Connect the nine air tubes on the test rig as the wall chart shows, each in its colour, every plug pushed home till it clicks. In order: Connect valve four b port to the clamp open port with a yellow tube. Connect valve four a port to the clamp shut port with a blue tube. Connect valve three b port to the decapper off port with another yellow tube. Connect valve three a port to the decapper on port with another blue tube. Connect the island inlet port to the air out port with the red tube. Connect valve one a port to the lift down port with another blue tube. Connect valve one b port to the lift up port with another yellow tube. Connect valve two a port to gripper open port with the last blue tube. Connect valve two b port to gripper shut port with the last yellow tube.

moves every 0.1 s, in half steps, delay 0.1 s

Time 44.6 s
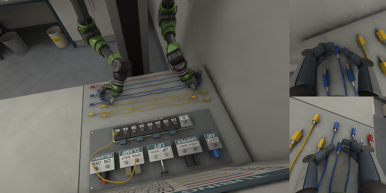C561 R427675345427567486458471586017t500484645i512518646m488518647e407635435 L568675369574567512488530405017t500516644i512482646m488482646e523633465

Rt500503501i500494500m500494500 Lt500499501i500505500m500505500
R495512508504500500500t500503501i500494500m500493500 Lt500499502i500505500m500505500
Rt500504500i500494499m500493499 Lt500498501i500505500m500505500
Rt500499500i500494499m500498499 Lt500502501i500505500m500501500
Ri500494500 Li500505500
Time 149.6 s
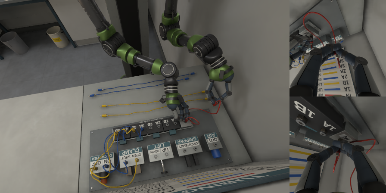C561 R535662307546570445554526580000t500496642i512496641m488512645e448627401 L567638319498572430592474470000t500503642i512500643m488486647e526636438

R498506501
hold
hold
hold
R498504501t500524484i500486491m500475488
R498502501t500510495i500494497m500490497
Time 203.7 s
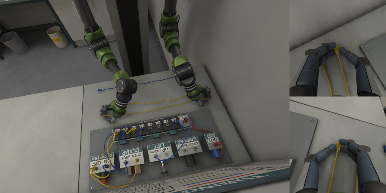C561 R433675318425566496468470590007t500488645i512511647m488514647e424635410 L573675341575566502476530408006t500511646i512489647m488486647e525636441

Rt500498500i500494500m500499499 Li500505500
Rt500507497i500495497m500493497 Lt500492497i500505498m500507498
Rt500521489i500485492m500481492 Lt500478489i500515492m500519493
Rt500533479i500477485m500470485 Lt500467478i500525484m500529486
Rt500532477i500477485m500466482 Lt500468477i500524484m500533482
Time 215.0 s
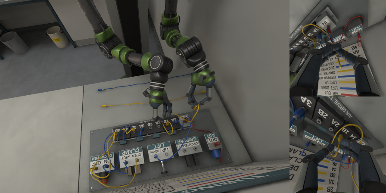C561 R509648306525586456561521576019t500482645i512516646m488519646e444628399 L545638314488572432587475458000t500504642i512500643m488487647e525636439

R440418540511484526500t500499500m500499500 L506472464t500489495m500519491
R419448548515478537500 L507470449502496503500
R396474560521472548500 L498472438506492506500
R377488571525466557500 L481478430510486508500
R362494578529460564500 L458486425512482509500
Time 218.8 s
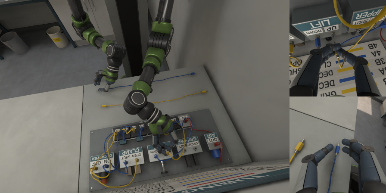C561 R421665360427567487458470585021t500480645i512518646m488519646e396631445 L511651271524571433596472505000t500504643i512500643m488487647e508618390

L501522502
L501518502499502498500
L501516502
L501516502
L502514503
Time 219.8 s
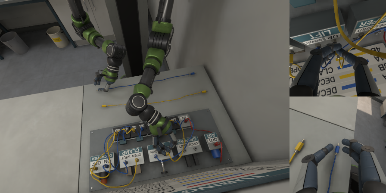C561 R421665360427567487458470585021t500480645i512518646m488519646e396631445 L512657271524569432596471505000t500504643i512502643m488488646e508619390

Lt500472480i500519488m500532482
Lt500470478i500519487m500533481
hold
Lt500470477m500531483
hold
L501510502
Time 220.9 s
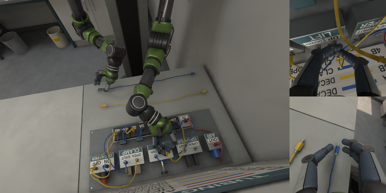C561 R421665360427567487458470586021t500480645i512518646m488519646e396631445 L512657271524569432596471505000t500504642i512504642m488488646e508619390

R502500499
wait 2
L501512502t500473480i500514490m500529485
L501510502t500487492i500502498m500517493
L501508502t500506501i500487503m500502499
L501504502504500500500t500512503i500482504m500497500
L500494500512500504500t500513504m500496501
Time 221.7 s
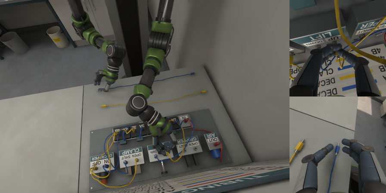C561 R421665360427567487458470585021t500480645i512518646m488519646e396632445 L511658271524569432596471504000t500506642i512498643m488488646e508619390

L502478496521500508500t500512504m500496501
L503464493530500512500t500505501
L506462494537500515500t500499500i500499501m500501500
L506468494533500513500
L507478496525500511500
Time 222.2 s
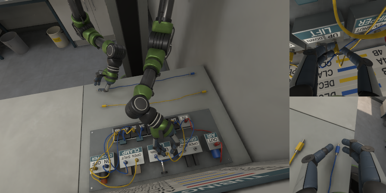C561 R421665359427567487458470585021t500480645i512518646m488519646e396632445 L512655270520580443597476501016t500518646i512485646m488484647e508615385

L504490500515500505500i500501500
L503494501
L501496502503500501500
L501496502t500495500i500505500m500504500
Lt500494500m500505500
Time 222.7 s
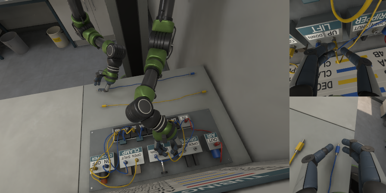C561 R421665359427567487458470585021t500480645i512518646m488519646e396631445 L512652270517587453598480498013t500516646i512486647m488486647e508611380

Lt500494500i500506500m500505500
Lt500494500i500506500m500501500
L501500502t500495500i500506500
L502508503t500496498i500504498m500505498
L502516503t500496497i500504497m500506498
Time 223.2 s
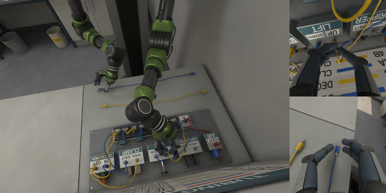C561 R421665360427567487458470585021t500480645i512518646m488519646e396631445 L512652270517587453598480498001t500508646i512491648m488488647e508611380

L503526505t500496497i500504497m500506498
L503534505t500495497m500506498
L504544507t500494498i500503499m500506498
L503552510t500493497i500503499m500507498
L504554511t500496499i500501500m500504499
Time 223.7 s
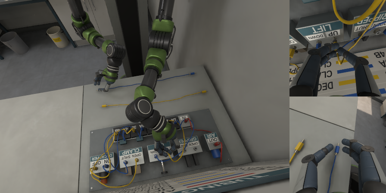C561 R421665360427567487458470586021t500480645i512518646m488519646e396631445 L512654269517586451598480499000t500508644i512495645m488490646e508611380

L506556510
hold
L507542508
L509526507
L508510505
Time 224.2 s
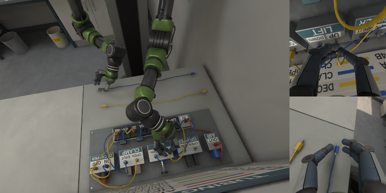C561 R421665360427567487458470586021t500480645i512518646m488519646e396631445 L512655270517585450598480499000t500508644i512496645m488490645e508611381

L508506505
hold
hold
hold
Lm500506499
L505510504t500496498m500507498
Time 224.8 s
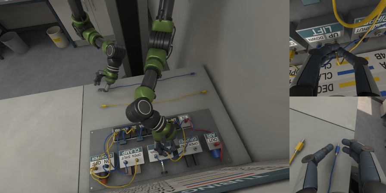C561 R421665360427567487458470585021t500480645i512518646m488519646e396632445 L512655270517586452598480498000t500507644i512496645m488489646e508611380

L505508504t500498499m500504499
L505506504t500501500m500500499
L506502506t500502500i500498500m500498500
L503500510t500503500i500497500m500497500
L499486517t500504500i500495500m500496500
L494466529t500509501i500489501m500492501
L489436537t500509501i500489501m500491500
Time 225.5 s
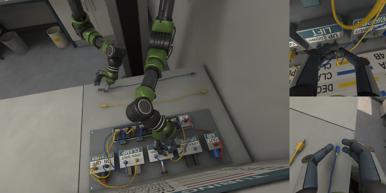C561 R421665359427567487458470585021t500480645i512518646m488519646e396632445 L512653272517587453598480498007t500512644i512491645m488484646e508612382

L489410539502500499500t500507501m500495500
L495398543506504499500t500504500i500495501m500501500
L507402547512510497500t500502500
L520424560522518494500
L532452574530524491500
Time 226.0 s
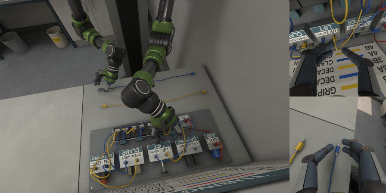C561 R421665359427567487458470585021t500480645i512518646m488519646e396632445 L511635280516589457597479493020t500519645i512482646m488481646e508615385

L544476593539532488500
L551492609547540486500
L559496626553548483500
L566498638559554481500
L571498651561558478500
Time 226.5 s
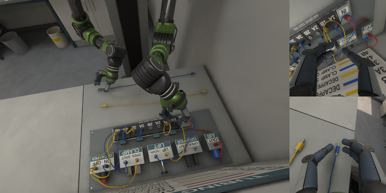C561 R421665359427567487458470585021t500480645i512518646m488519646e396632445 L522633303517597482588477459020t500519645i512482647m488482646e514623395

L574498659563564476500
L576500667564568474500
L575500669562570472500
L576500671561572470500
L575500669559572470500
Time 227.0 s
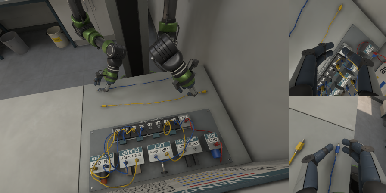C561 R421665360427567487458470585021t500480645i512518646m488519646e396632445 L536633332531595510560488421020t500519645i512482647m488482646e519630409

L573500666554570470500
L569500659550568470500
L564508650545564471500
L559518637540560474500
L552538623534554475500
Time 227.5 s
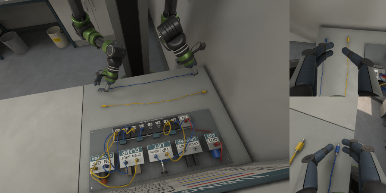C561 R421665360427567487458470585021t500480645i512518646m488519646e396632445 L552634367559578519512515402020t500519645i512482647m488482646e525636445

L545562606529546478500
L535586586522536482500
L526602564516526488500
L516610542509516492500
L509610523
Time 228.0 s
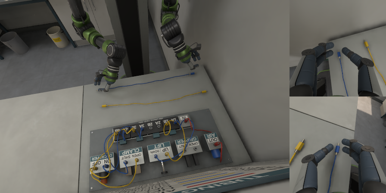C561 R421665360427567487458470586021t500480645i512518646m488519646e396632445 L559648383572568514492529405020t500519645i512482647m488482646e527631471

L503596510502504499500
L500576504
L498550501500502500500
L498528501
hold
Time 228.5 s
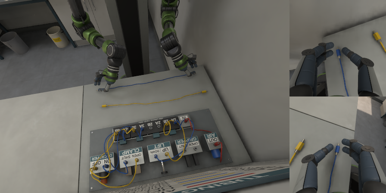C561 R421665360427567487458470585021t500480645i512518646m488519646e396632445 L560665384573567513489531405020t500519645i512482647m488482646e528628479

hold
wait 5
L497500499
hold
hold
L500500500
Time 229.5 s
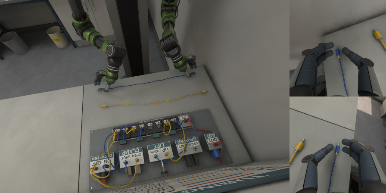C561 R421665360427567487458470585021t500480645i512518646m488519646e396632445 L560665384573567513489530405020t500519645i512482647m488482646e528628479

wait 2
R498510504 L503510505
R495520508 L504520511
R492534510 L506532515
R492542510 L505540513
R494544506502500499500 L505542509
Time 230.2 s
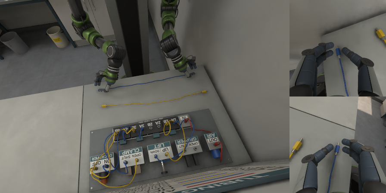C561 R420668360427567487458470585021t500480645i512518646m488519646e395631445 L560668385573567513489530405020t500519645i512482647m488482646e527628480

R496542505 L504542507
R499536503 L502534503
R499528503 L499526503
R501516502500500500500 L499516503
Lt500502501
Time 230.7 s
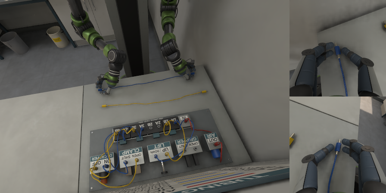C561 R420675361427567487458470585019t500482645i512518646m488519646e395631446 L561675386574567513489530405019t500518645i512482647m488482646e527627481

Rt500502501i500496500m500496500 Lt500498501i500505500m500505500
hold
Rt500501502i500496500m500496500 Lt500498501i500505500m500505500
R496510505t500500502i500496500m500495500 Lt500499502i500505500m500505500
Rt500501502i500496500 L500510504t500498501i500505500m500505500
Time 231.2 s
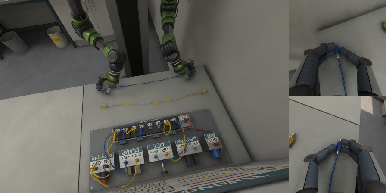C561 R420675361427567487458470586010t500488644i512515646m488516646e395631446 L561675386574566512489530405010t500513644i512487647m488485647e527627482

Rt500502501i500496500m500495500 Lt500498501i500505500m500505500
Rt500498501i500496500m500498500 Lt500502501i500505500m500501500
Ri500496500m500499500 Li500505500
Ri500496500m500501500 Lt500494498i500505498m500507498
Ri500496500m500500501 Lt500479489i500515491m500519492
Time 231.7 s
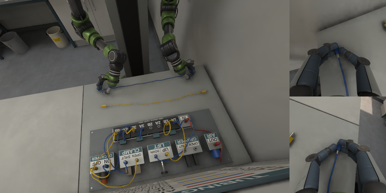C561 R420675361427567487458469585006t500489645i512509646m488515646e395631446 L561675386574566513489530405004t500511645i512494647m488486647e527627481

Ri500496500 Lt500468478i500524484m500529485
Rt500512494i500491495m500489496 L499510503499500503500t500469477i500523485m500533482
Rt500525485i500480488m500478490 Lm500532483
Rt500534475i500473482m500470483 Lt500474481i500519488
Rt500528480i500478486m500469483
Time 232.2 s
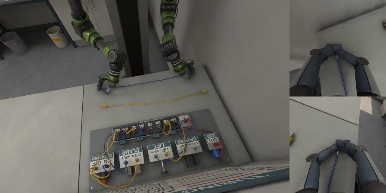C561 R420675361426567488458469585000t500494642i512501643m488514646e395631446 L561675386574566513489531405000t500503641i512502642m488486646e527627481

Ri500480488m500470485
Ri500482489
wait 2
R498508501 L499508503
R500504500 L499504503
R500500500 L499502503
R500496500 L499496503
R501484502 L498480501
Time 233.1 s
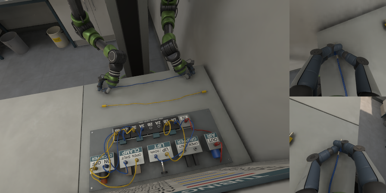C561 R420675361427567488458469585000t500497640i512498642m488514646e395631446 L561675386573567513489530405000t500503641i512503641m488486646e527627482

R504470502 L496460500
R514450503494506494500t500522486i500486491m500473487 L486432497493494504500t500478485i500514491m500529485
R528436504490512487500t500517490i500490494m500478490 L474410492487488510500t500482490i500510495m500524489
R552420497480524475500t500512494i500494497m500482493 L461388474474476518500t500487493i500506497m500520491
R574410488473534463500t500508497i500497499m500486495 L449374454461466528500t500491496i500503499m500516494
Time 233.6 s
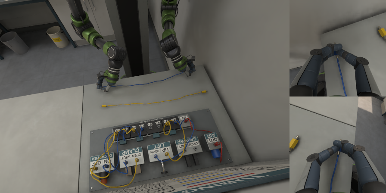C561 R423667362429570488460474588000t500497640i512498642m488514646e395632444 L558664386570570513491526404000t500504641i512502642m488486646e528628480

R602404472464544447500i500496498 L442366423449456540500t500487493i500507496m500519492
R623406457458550434500t500510495i500495497 L438368393438448549500t500483490i500510494m500522490
R642414438454556423500i500494497m500486494 L441380363432442557500
R651428426451560415500 L447396341426438563500t500488494i500506497m500517493
R655448412450560409500 L459426322422438568500t500490495i500505498m500516494
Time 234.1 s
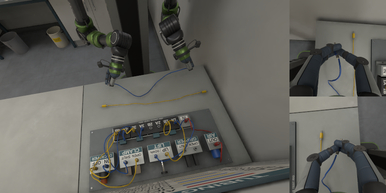C561 R446650354458590485488511599000t500496642i512500643m488513646e409636430 L546639366543590500522490403000t500504641i512501642m488487647e526635453

R651468403450558404500t500512494i500492496m500485494 L470452309419440572500t500486493i500508496m500519492
R641482393449554402500t500516491i500489494m500482492 L484476302420444573500t500482490i500511494m500522490
R631492387452548403500t500519489i500487493m500479490 L497488299422450572500t500479487i500514492m500525488
R621498386457540409500t500522486i500485491m500476488 L507498300428456566500t500476484i500516490m500528485
R615500385462534418500t500525483i500482489m500473486 L512502302435464560500t500474481i500518488m500531483
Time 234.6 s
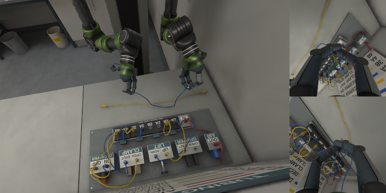C561 R476644332509591459541534585000t500496641i512498643m488513646e419636420 L540632326503591459568468434000t500504642i512502642m488487647e525635430

R607502390469526432500t500528480i500481487m500470484 L516502311447472548500t500472479i500519487m500532482
R598504395478520448500 L517502325457480537500
R584510406485512467500 L517504345472486524500
R567516418491506482500 L518506366
R547524435 L516516395
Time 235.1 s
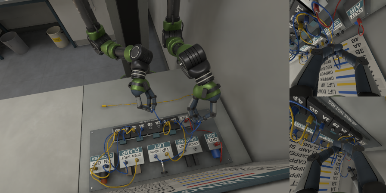C561 R495645312533574442565527571000t500497641i512497642m488513646e428635412 L543631292489574434586474456000t500503641i512503642m488487647e527632415

R530528452498500497500 L513528425497500502500m500533482
R513528471 L509546457
R504524488t500523484i500486491m500474487 L505556481
R501518497t500519489i500490494m500478490 L500562496t500476484i500514491m500529485
R498510501t500514492i500494496m500482492 L498562501t500481488i500510494m500525488
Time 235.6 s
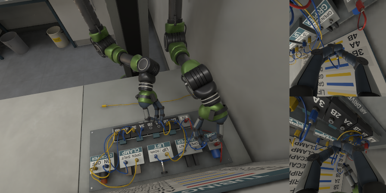C561 R502650302535572440567526570000t500497641i512497642m488513646e433633406 L545637276487572431587475458000t500503641i512503642m488487647e528628404

Rt500510495i500497498m500486494 L498554501t500486492i500506497m500520491
Ri500495497 L498540501t500489495i500503498m500517493
Rm500485494 L499526503
Li500505497
hold
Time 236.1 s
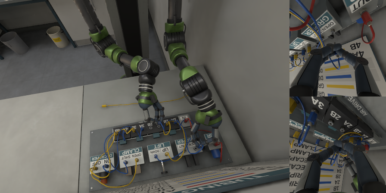C561 R502651301535572440567526570000t500496642i512499643m488513646e433633407 L545647276487571431587475458000t500504642i512501643m488487647e528629406

hold
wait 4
R497500502
hold
hold
R497512502489494502500 L498510501
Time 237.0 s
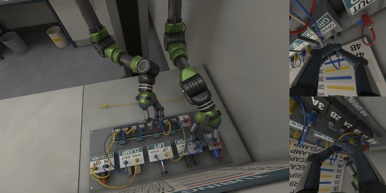C561 R502651301535572440566526570000t500496642i512499643m488513646e433633407 L545648276488571431587475458000t500504642i512501643m488487647e528629407

R497524502481488504500 L497522502501500497500
R497532502478486506500 L497528502
R497528502481488504500 L496526500
R498522504488492503500 L498522501
R499518503 L498520501
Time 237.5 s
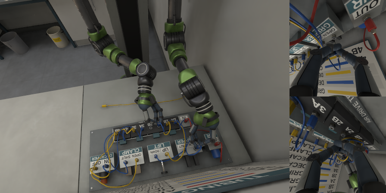C561 R501656301538566435561535571000t500496642i512499643m488513646e430634410 L545653276488572431587474458000t500504642i512501643m488487647e528629407

R499516503 L498516501
R498516501 L498514501
R498516501 L499514503
R498514501 L499512503
R498514501t500513493i500492496m500484493 L499512503t500487493i500508496m500519492
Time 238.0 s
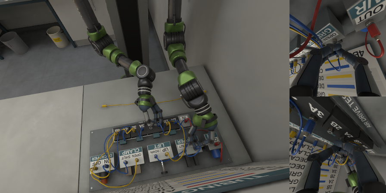C561 R501659301538565434560537571000t500496642i512499643m488513646e429634411 L545656276488572431587474458000t500504642i512501643m488487647e528629408

R498514501t500516491i500489494m500481492 L498514501t500483490i500510494m500522490
Rt500520488i500487492m500478490 Lt500480487i500513492m500524488
Rt500523485i500484490m500476488 Lt500477484i500515491m500527486
Rt500526482i500482489m500473486 Lt500474481i500517489m500530484
Rt500528479i500481487m500470484 Lt500471478i500519487m500532481
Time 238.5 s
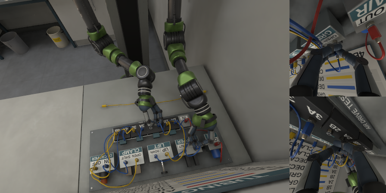C561 R502660301539564434560537571000t500496642i512497642m488513646e429634411 L545657276488571431587473458000t500504642i512503642m488487647e528629408

R498506501
Li500518488
L498504501m500532482
hold
Lt500475482i500515490m500528485
Rt500522485i500488492m500475488 L498502501t500489494i500506496m500513495
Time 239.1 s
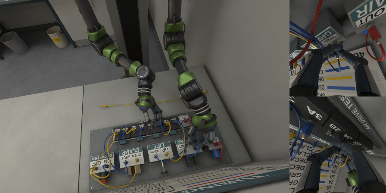C561 R502660301539564434560537571000t500496641i512496642m488513646e429634411 L545657276488571431587473458000t500504642i512504641m488487646e528630408

R498504501t500506496i500503500m500488495 Lt500501500i500499500m500499500
R498502501t500490503i500517504m500501500 L498500501t500502500i500499500m500498500
R498500501t500487504i500518504m500503501 L498498501503500501500t500503500i500499499m500497500
R501492497510502506500m500504501 L497490499508500498500t500504500i500498499m500496500
R502482496522506510500m500504501 L496480498516502495500t500503500i500497499m500496500
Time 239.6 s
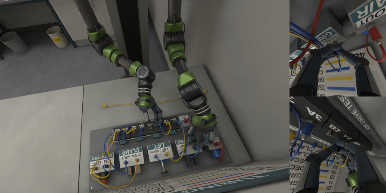C561 R501661302538565434560537571004t500490643i512508645m488513646e429634411 L545658276488572432587474458000t500506642i512501642m488485647e528630408

R506472494537508515500 L497472495526504494500t500504502i500491502m500498500
R505468492548510518500t500501500i500500501m500499500 L498468492534504491500t500506503i500488504m500503500
R505474492544508516500t500504499i500498500m500497499 L499472491533504492500i500489504
R503482493535506512500t500510496i500493497m500492497 L499480494526504494500t500503503i500496504m500503500
R501490497521504508500t500518491i500486494m500485494 Lt500499502i500501502m500505500
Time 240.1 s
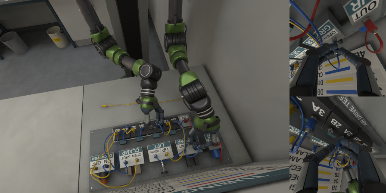C561 R502657300528583451561524576012t500486645i512514647m488515646e439630400 L545653275491584446585478451008t500512644i512490645m488485647e528625398

Rt500519490i500484493m500483493 L498492501508502498500t500497501i500503501m500505500
Rt500514493 L498496501t500495500i500505500m500506500
Rt500512494m500485494 Lt500494500i500505500m500506500
Rt500510495i500495498m500486494 Lt500498499i500502499m500503499
Rt500506498i500498500m500488496 Lt500487493i500511495m500511495
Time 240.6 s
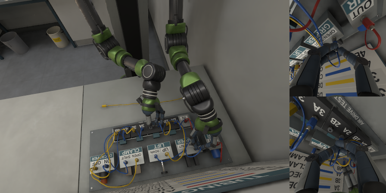C561 R502656300525587457561520576000t500496640i512503642m488512645e440629398 L545652275491587451584480449001t500509646i512492647m488490648e528624396

Lt500475483i500521488m500521488
Ri500497499 Lt500467476i500529483m500529483
R497504502 L501504502t500474482i500520488m500527485
R497512502t500508496i500496498m500487495 L500514504t500482490i500513493m500522489
R495524503 L500526504t500484491i500511494
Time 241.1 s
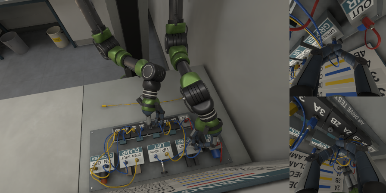C561 R502656300525587457561520576000t500495641i512504643m488511646e440629398 L545652274491587451584480449000t500501641i512502643m488490647e528624396

R495534503t500511495i500493497m500485494 L501538506t500482489i500513493m500523488
R495540503t500515492i500491496m500482492 L501552506t500481488i500514492m500524488
R492544502t500518490i500488494m500480491 L501564506t500480487i500515491m500524487
R491548501t500521487i500487493m500478489 L501568506
R492544498t500522486i500486492m500476488 L503564505t500479487i500516491m500525487
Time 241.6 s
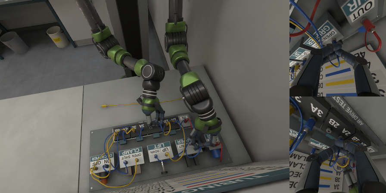C561 R502657301527585455562520576000t500496641i512501642m488510645e440629399 L545654275491585448584478450000t500501641i512501643m488490646e528624397

Li500516490
Rt500523485i500487492m500476488 Lt500478486i500516490m500526487
R492530498i500486492m500475488 L503544501
R493516497t500524484m500475487 L502522499t500476485i500517490
R493512497 L502516499t500476484i500517489m500527486
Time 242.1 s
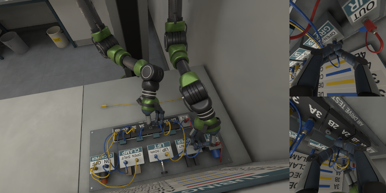C561 R503658301528585455562520576000t500496641i512500642m488510645e439630399 L545654275491584447584478450000t500501640i512502643m488490646e528625397

R493512497504500507500 L500514500
L500516500t500475484i500518489m500529485
hold
hold
R495508499t500522486i500487492m500475487 L500510500t500477485i500516490m500527486
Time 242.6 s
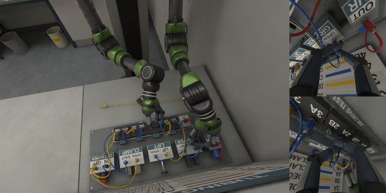C561 R502658300527586456561520576000t500497640i512500642m488511645e440630399 L545654275491586450584479450000t500501641i512502643m488490646e528624396

R494502501t500510494i500497497m500485493 L500504500t500488493i500507496m500518492
R493498504t500493502i500511503m500500499 L500500500t500508502i500489502m500501498
R491492508t500484505i500518505m500507501 L499496503t500517505i500482504m500494500
R485474518t500482505m500508501 L501492513500504496500t500519505i500484503m500493500
R480450528m500507501 L502490527498510492500t500517505i500490502m500495500
